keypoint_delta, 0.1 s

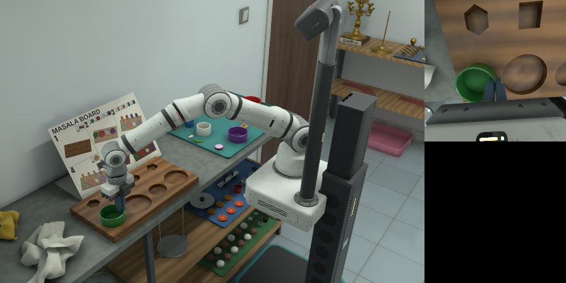R -314 984 1170, 0 100 -1, 61 0 79, 3. Base. Camera 1043, 0 52 86, 100 -1 0

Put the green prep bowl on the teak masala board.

R501504500502501504496501496 B500500500
